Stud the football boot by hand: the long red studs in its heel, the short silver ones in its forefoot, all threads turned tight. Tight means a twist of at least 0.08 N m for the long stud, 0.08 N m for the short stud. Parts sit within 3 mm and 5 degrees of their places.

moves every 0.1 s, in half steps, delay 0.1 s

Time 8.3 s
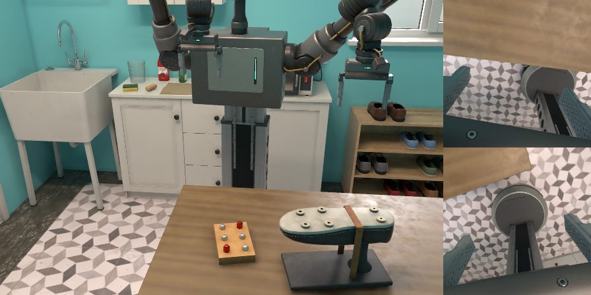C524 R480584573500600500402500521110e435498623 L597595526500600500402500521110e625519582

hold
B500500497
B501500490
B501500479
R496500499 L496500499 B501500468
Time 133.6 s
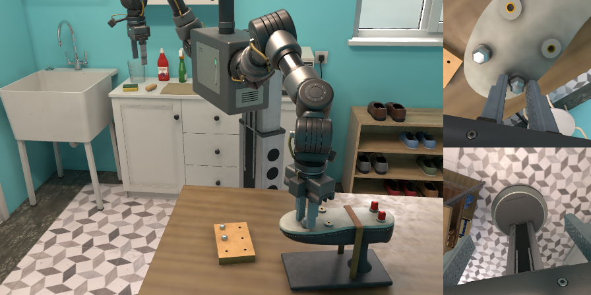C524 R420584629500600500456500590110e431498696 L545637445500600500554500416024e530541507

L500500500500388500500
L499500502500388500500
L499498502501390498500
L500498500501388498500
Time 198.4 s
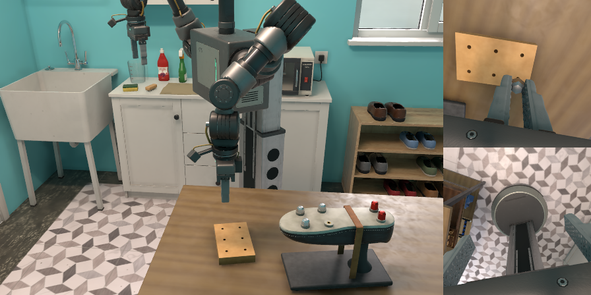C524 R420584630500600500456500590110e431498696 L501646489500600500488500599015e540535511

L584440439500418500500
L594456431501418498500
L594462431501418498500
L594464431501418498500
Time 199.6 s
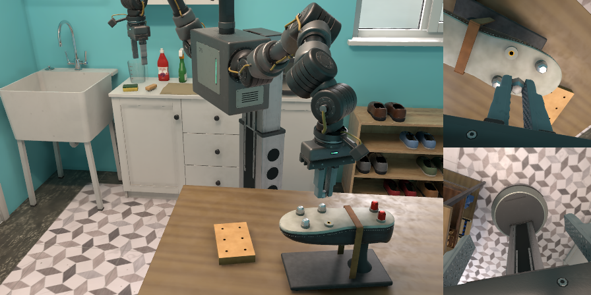C524 R420584629500600500456500590110e431498696 L556622448499600501406499467015e556539514

L513538491500470500500
L504524499500484500500
hold
L498498501
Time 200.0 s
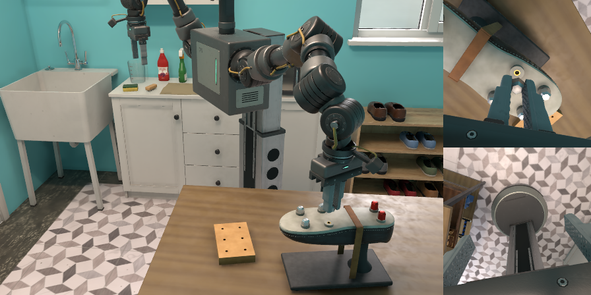C524 R420584629500600500456500590110e431498696 L560629446500600500414500449015e557547510

hold
hold
hold
L502512501500498500500
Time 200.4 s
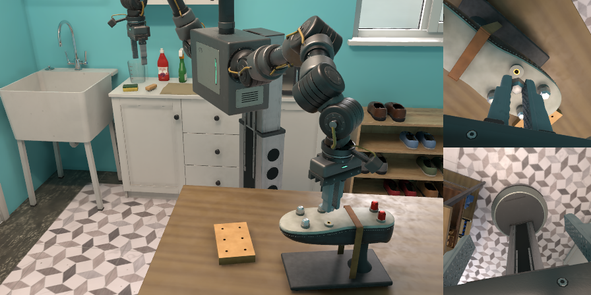C524 R420584629500600500456500590110e431498696 L559628446500600500414500450015e557547510

L499524502
L499530502
L500526500
L500520500
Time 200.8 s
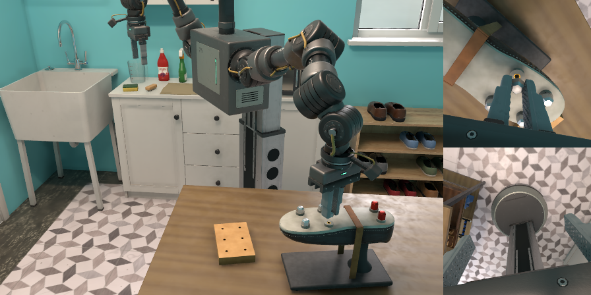C524 R420584629500600500456500590110e431498696 L559633446500600500414500449015e559549510

L500514500
L500508500
L499506502
L499504502
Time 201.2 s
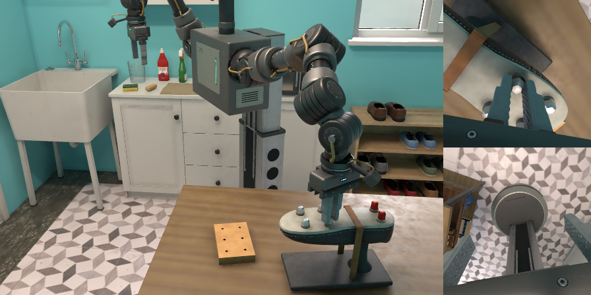C524 R420584629500600500456500590110e431498696 L559636446499600501414500449015e559551509

L500504500
hold
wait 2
L500502500500548500500
L500504500498594499500e488474505
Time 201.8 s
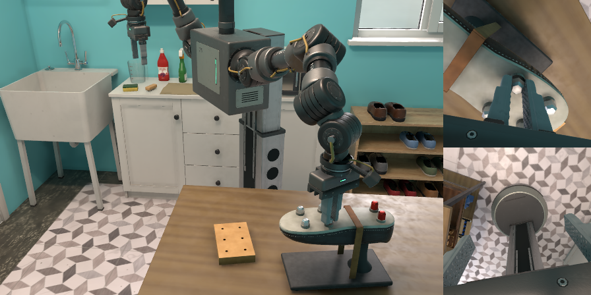C524 R420584629500600500456500590110e431498696 L559636446500600500414500449015e559552509

L500504500498612499500
L500504500500614500500
L500504500501614498500
L500504500501614498500
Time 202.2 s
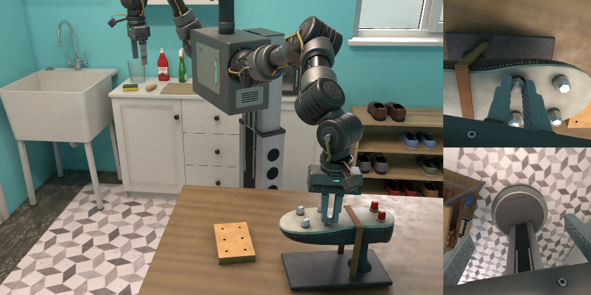C524 R420584630500600500456500590110e431498696 L559637446500600499401500512015e557546510

L500504500501614498500
L500504500501614498500
L500504500501614498500
L500504500500616500500e471484498
